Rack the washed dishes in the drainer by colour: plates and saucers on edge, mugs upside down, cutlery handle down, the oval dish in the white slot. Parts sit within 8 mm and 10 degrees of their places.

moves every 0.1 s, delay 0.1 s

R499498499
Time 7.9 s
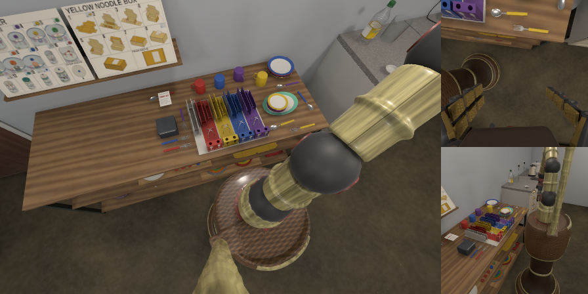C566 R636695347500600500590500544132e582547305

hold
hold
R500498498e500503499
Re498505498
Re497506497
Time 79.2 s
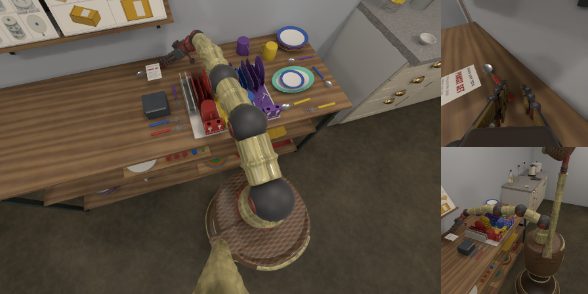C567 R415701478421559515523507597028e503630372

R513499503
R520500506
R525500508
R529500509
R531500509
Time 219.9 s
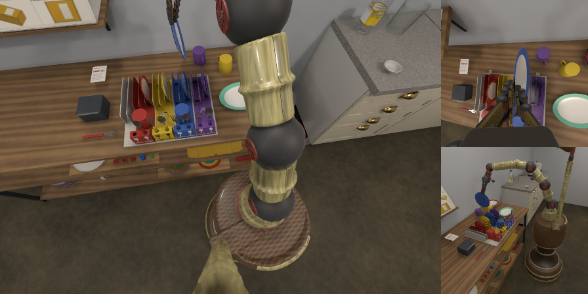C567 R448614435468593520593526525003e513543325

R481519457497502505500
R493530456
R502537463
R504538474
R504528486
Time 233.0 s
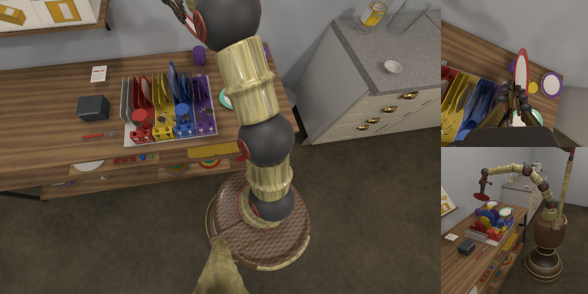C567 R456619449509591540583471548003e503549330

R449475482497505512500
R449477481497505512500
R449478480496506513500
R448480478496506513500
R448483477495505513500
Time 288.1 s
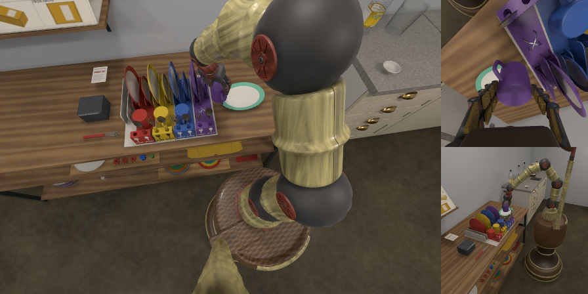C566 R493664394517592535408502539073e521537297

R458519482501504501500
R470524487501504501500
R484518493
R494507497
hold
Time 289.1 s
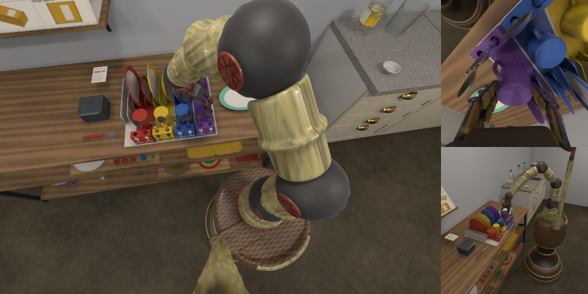C566 R477675386518591537411500545073e513542301

R501513500
R501520500
R501525499
R501524499
R501519499
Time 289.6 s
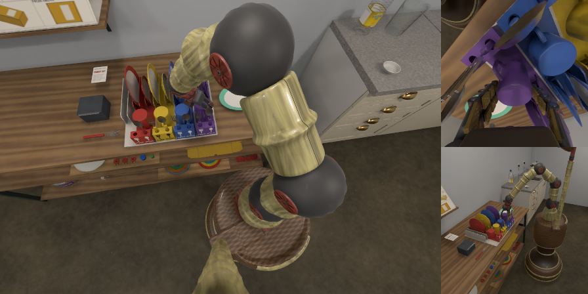C566 R477685387518591537411499545073e509546305

R501514499
R501507499
hold
hold
R502501500500500500517
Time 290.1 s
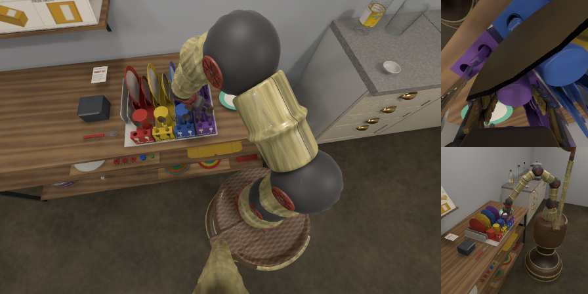C566 R477690387518591537411499545073e508548307

hold
hold
hold
hold
hold
hold
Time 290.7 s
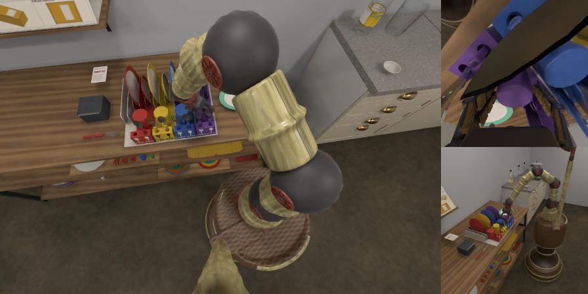C566 R477691387518591537411499545091e508548307

hold
R500491498
R498479495
R496470493501500501500
R497468491
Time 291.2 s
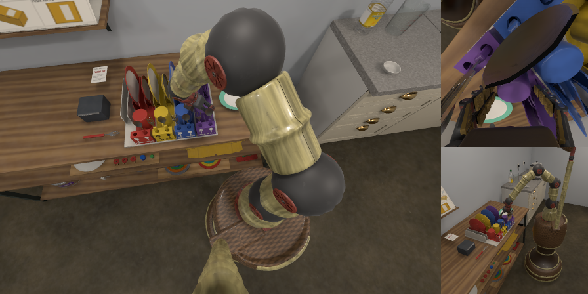C566 R477686385518591537411499545091e509547305

R498475494
R500487497
hold
hold
R502499499
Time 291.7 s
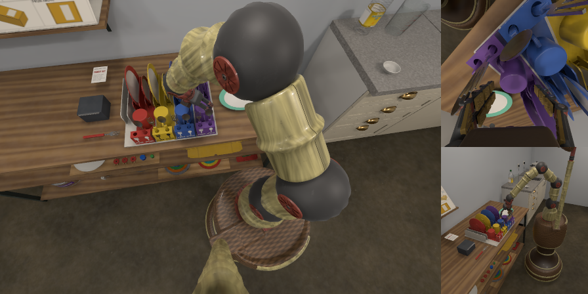C566 R475678384517591538411498545091e512542300

hold
hold
R502498500
hold
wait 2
R511491507497503500460
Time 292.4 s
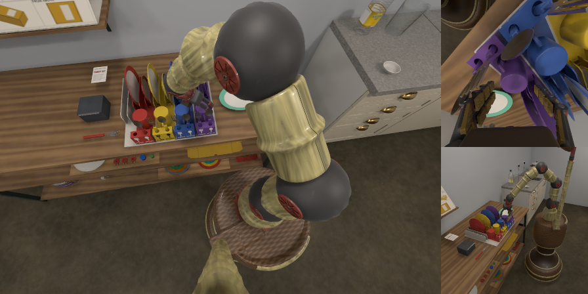C566 R476678384517591538411498545091e512542300

R522485516493506499460
R532483526489509499460
R536488530487511498500
R537491534487512498500
R537495536487512497460
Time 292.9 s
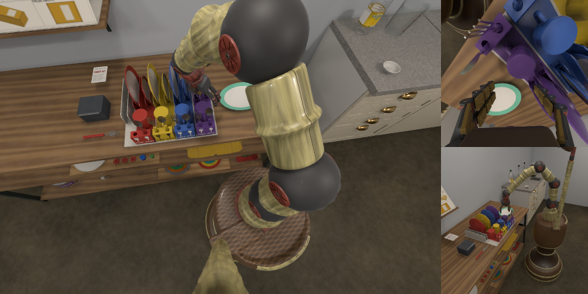C566 R488673394523595520417508556084e514542312

R535500537486512497460
R532507539486511497460
R528514540487511496460
R525520540487511496464
R520522538488511496500
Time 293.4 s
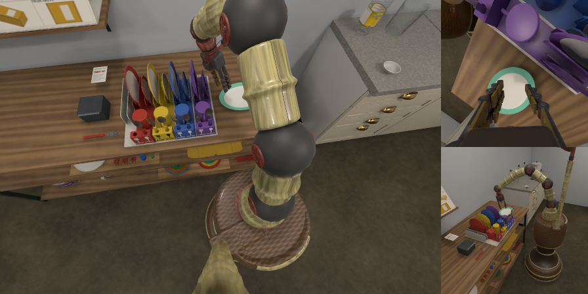C566 R504676414529595490431528567041e514558339

R516523537488510496500
R510522533490509496500
R505523529491508496500
R502522526492508496500
R500522522492507496500
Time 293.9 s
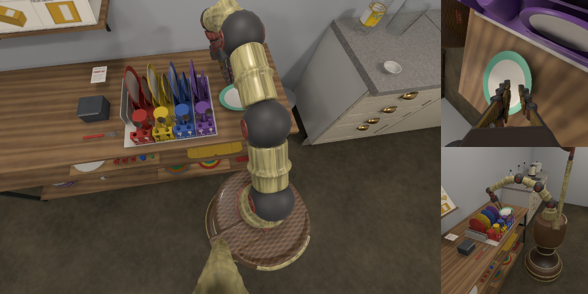C567 R509688431531589466445546570018e513586364

R500523518493506497500
R499522514493505498500
R499514507496504498500
R499505501
hold
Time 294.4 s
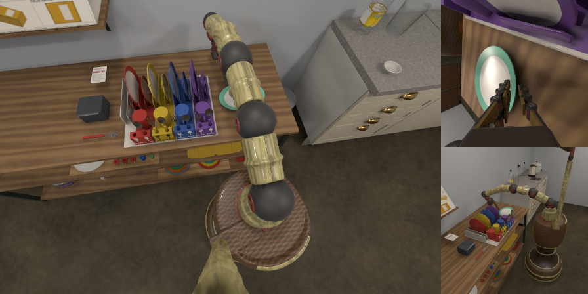C567 R509699438531582452455557569018e512609373

hold
hold
hold
R499499499
R498499499
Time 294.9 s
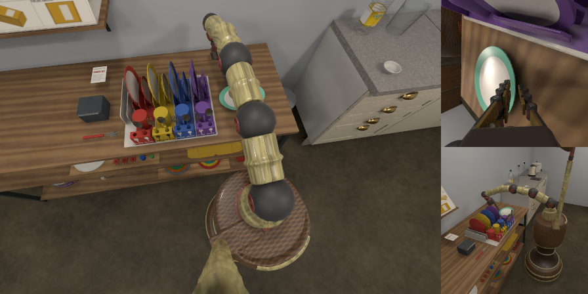C567 R509698439531583453454556569018e512609374

hold
hold
hold
R502502494500501500500
R503505491
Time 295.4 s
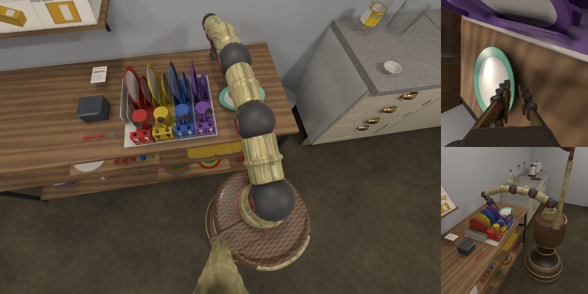C567 R509699439531583453455556569018e512609373

R504507489500501501500
R504506491
R504505492
R503504494
R502503495
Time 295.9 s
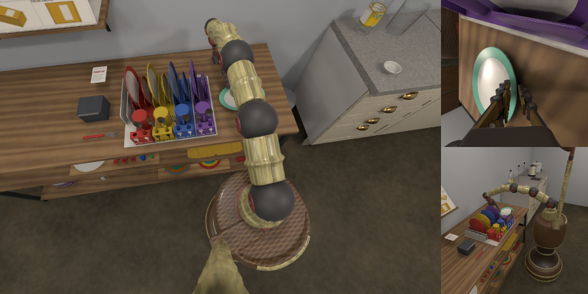C567 R510703435530583453455556570018e513606372

hold
hold
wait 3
R500496499
hold
hold
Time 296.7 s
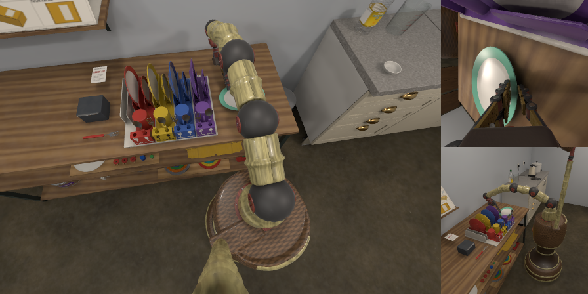C567 R511703435530583453455556570018e513605372

hold
R500498498500500500482
hold
hold
hold
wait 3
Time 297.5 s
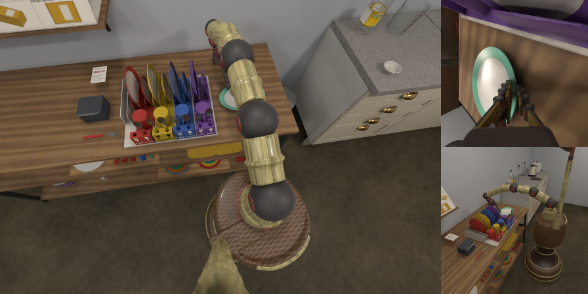C567 R511703435530583452455556569010e513605372

hold
hold
R500499498501500500500
R500498498
R501488498
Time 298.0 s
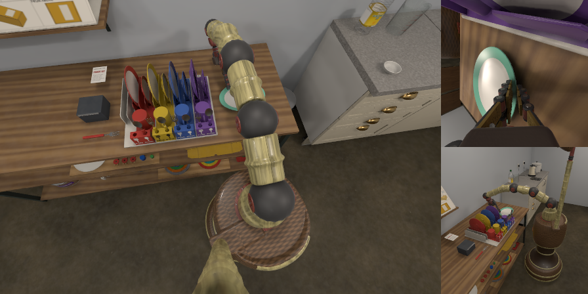C567 R511702435530582452455557569009e513606373

R501477497
R503466495
R505461491
R506458489
R507457488
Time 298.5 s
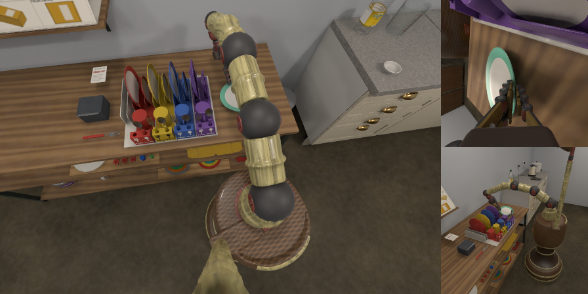C567 R512689432530583452455556569005e515593368

R507457489
R505456488
R495454486503496502500
R484452484506491503500
R474450482509487505500
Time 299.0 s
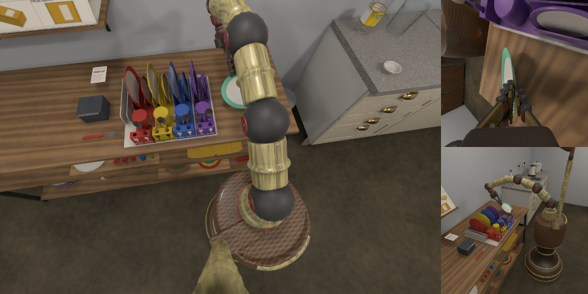C567 R513669426529585457451552570003e516573356

R470450481510486506500
R470451480510486507500
R470451480509486507500
R470450480509485507500
R470451481508485507500
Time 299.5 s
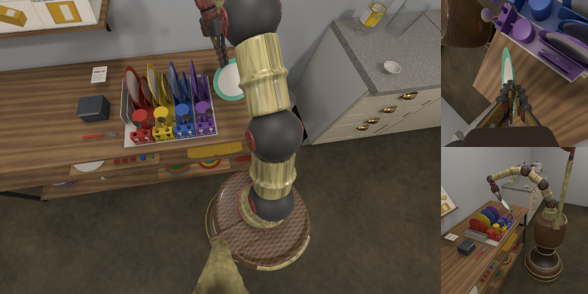C567 R500647418527594478431534564003e514553337

R470451480508486507500
R470452480507486507500
R469452480507486507500
R467454480506487506500
R463457480506487506500
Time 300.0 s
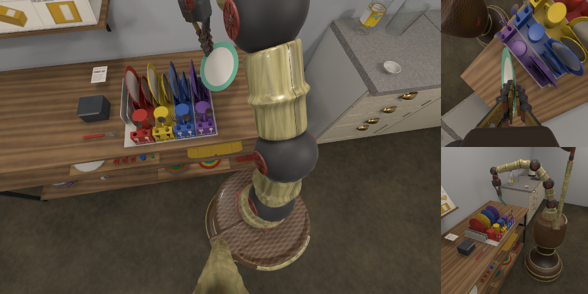C566 R482621408516599500412515545003e516536312

R460459481506487507500
R458462481506487507500
R456465480505488507500
R454469481505488507500
R451473482505488507500
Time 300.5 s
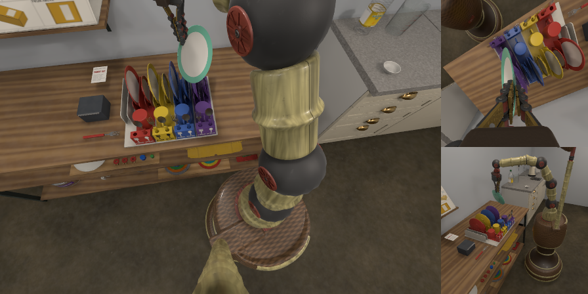C566 R461603398504599512403501525003e516532301

R449478483505488507500
R447483484505488507500
R445487485505489507500
R444491486505489508500
R444496487505489508500
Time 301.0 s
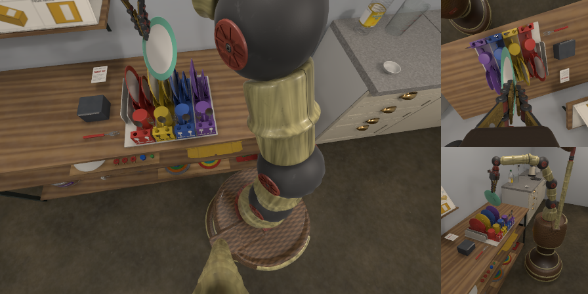C566 R433594390489597520401488504003e511532298

R444499488505489508500
R444502489505490508500
R443505490506490509500
R444508491506490509500
R446514492506491508500
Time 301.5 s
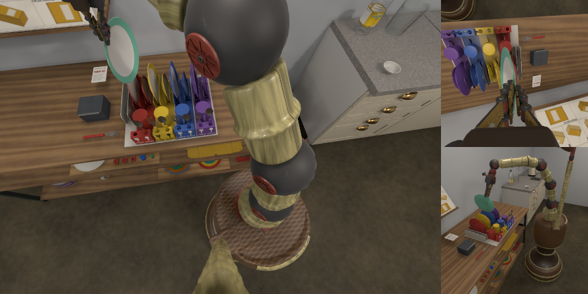C566 R404596384472593525404476484003e503535299

R449521496505493507500
R455530500503495505500
R470541507
R485549513
R500553517
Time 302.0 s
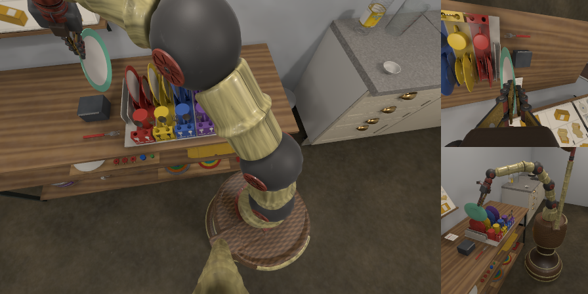C566 R382611384464589526408470474003e492542305

R507553518
R509551514
R506544510
R504527505
Re497511503
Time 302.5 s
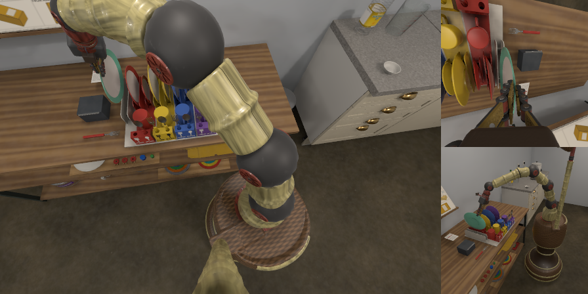C566 R383637390463589526408470474003e489547309

R503497500501500501500
R503496499
hold
hold
hold
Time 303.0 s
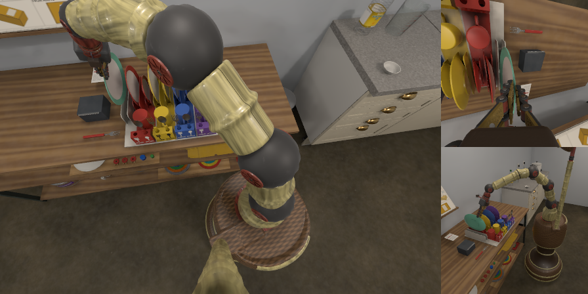C566 R383638391463589526409469474003e489548310

R502497500
R503497500
hold
hold
hold
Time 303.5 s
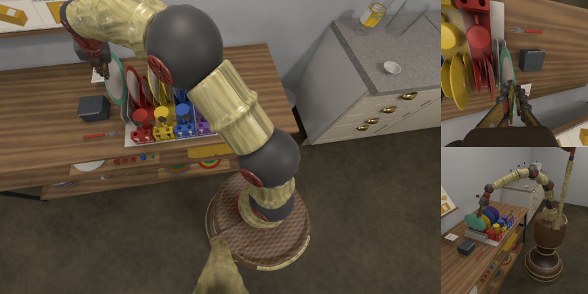C566 R383638391463589526409469474003e489548309

R500507499502500502500
R498516499503500503500
R500522499
R503518500
R506519500
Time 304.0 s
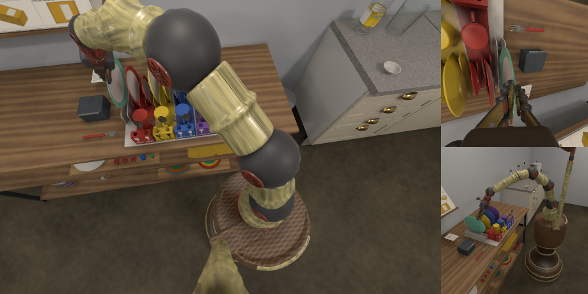C566 R383647391461588528409468473003e488550310

R507521500
R504523500
R502524499
R501520498
R500513499
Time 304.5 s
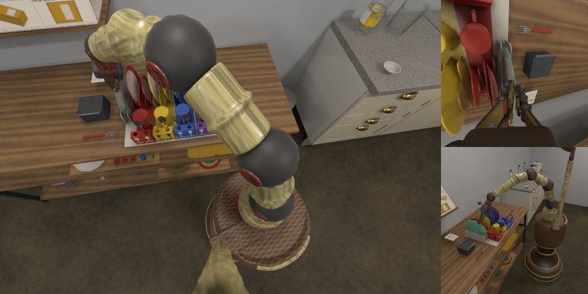C566 R384659391461588528409468473003e486553312

R501504499
hold
hold
hold
hold
hold
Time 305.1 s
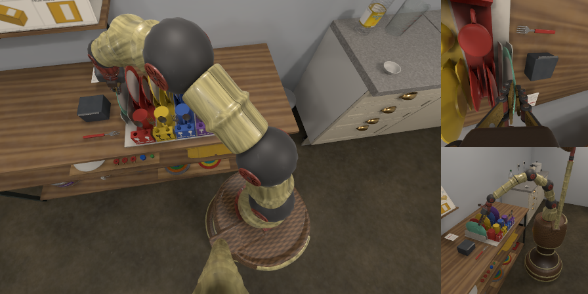C566 R384661391461588528409468473003e485554313

hold
R501497500500500501512
hold
hold
hold
hold
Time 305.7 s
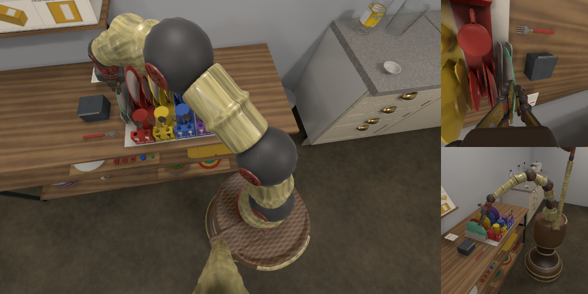C566 R383661391460587528409467473006e485554313

R502499499
hold
hold
R505492497500501500500
R510481494499503500500
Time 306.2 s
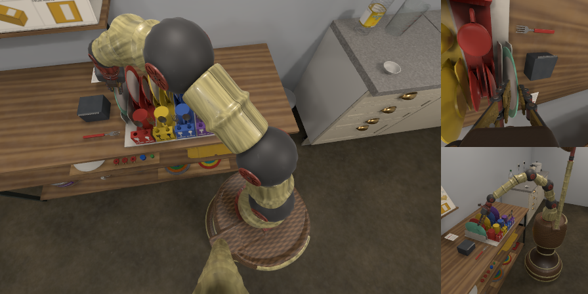C566 R384661391460587528409467474018e486553312

R510475487496506500500
R504481479492511501500
R497491474490516501500
R492498472489517501500
R489500473489517501500
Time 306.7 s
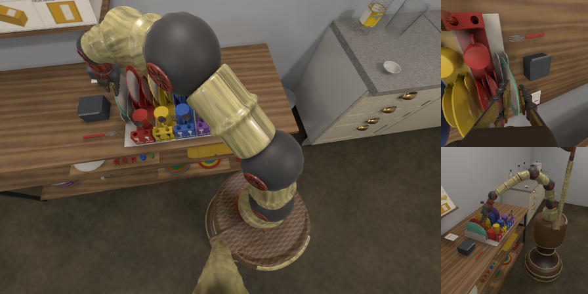C566 R384654381464590525407464497018e487549307

R487502474489517501500
R485503475490518501500
R483504477490518501500
R480505479490517501500
R480508481489517500500
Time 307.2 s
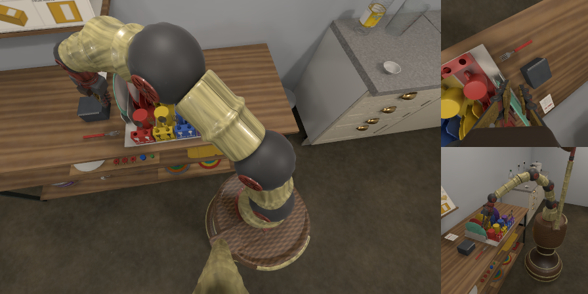C566 R376656369470594518412466532018e480552306

R480511483490518500500
R480513486490518501500
R482517488490518501500
R483520491490517500500
R484522494491517500500
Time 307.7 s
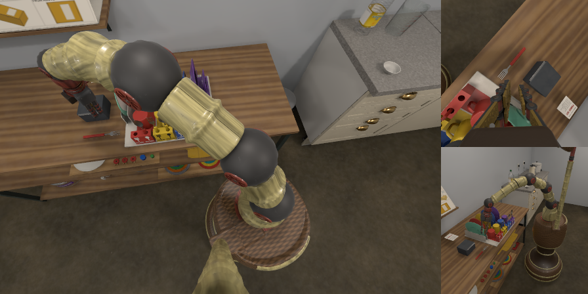C566 R365665362475596510427475564018e470561308

R485523496491518500500
R487524496491518500500
R488525497490518499500
R488525498490517499500
R488525499491517498500
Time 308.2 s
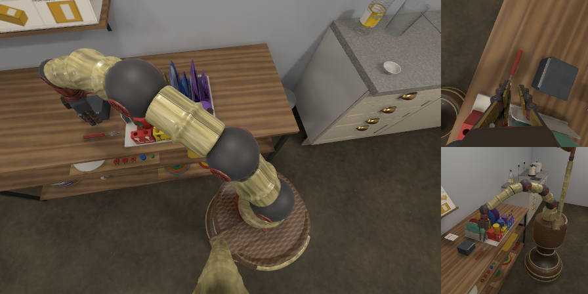C566 R358678360479598501451489586018e460573313

R489526499491518498500
R488525498491518498500
R490526498491517497500
R491526499492516497500
R494521499494512498500
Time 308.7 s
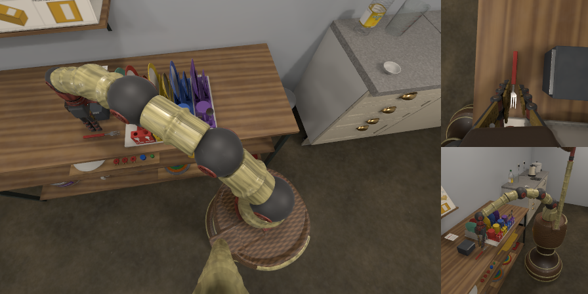C566 R352692360484598491479505598018e451590318

R498510499497506500500
hold
R502496499
R502498499500500500500
R501499500
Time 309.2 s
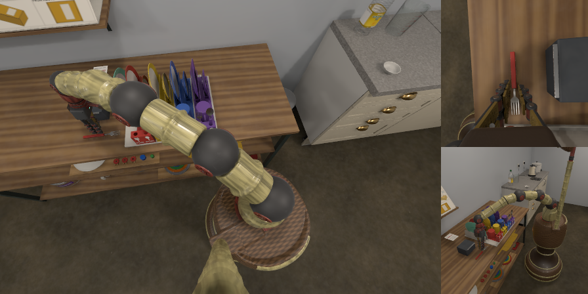C566 R351695359484598489484508598018e450592319

hold
hold
R501506498500500500510
R499514497
R499519496500499500500
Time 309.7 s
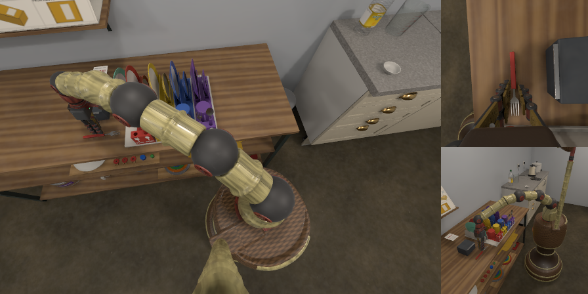C566 R350698359484598489485509598018e449595320

R498516497
R499512497
R500509497
R501504498
hold
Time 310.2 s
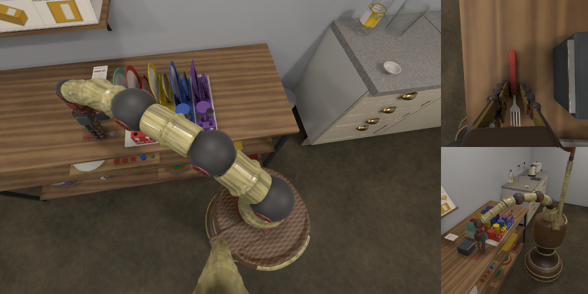C566 R349705358484598489484508598028e448599320

hold
R501501499500500500472
hold
hold
hold
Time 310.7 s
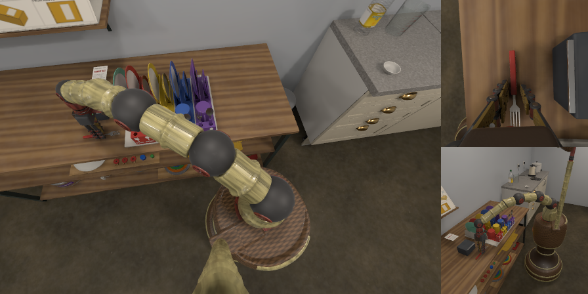C566 R349705359484598490484508598025e447599320

R502500498
hold
hold
hold
hold
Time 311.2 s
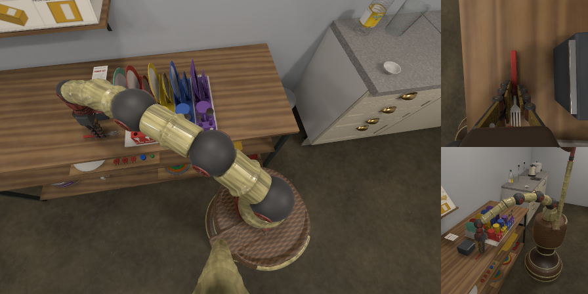C566 R349705358484598489484508598013e448599320

hold
R502497499
R501487499502498499500
R498476497505496496500
R493476490509493493500
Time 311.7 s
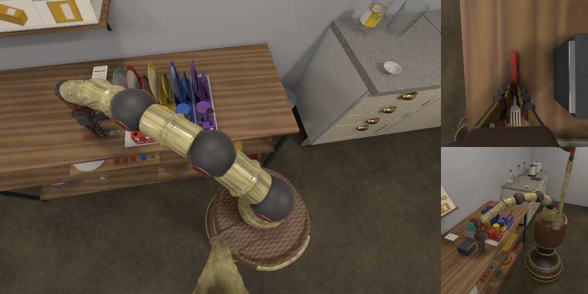C566 R349701358486599491481506598013e447597318

R491488484512491490500
R499491483513491489500
R511485487513491489500
R521479491513490490500
R524479492513490489500
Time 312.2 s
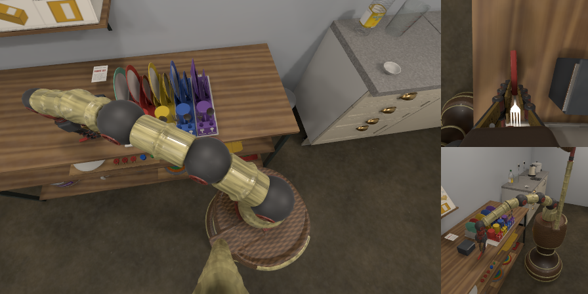C566 R351694352504599512465490593013e444595308

R523480494513491488500
R521482494513491488500
R522482495513490488500
R522481496513490488500
R523480496513490488500
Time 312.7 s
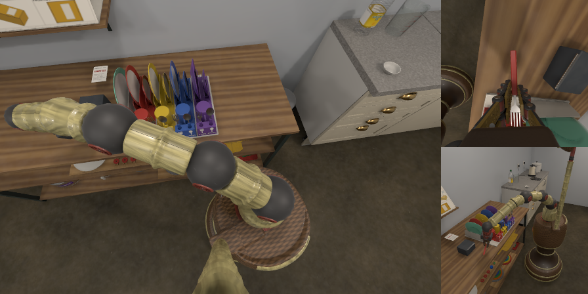C566 R361685350518591536447478582013e445586298

R523481496513491488500
R522481496513490489500
R522481496513490489500
R522481496513490489500
R523481496513490489500
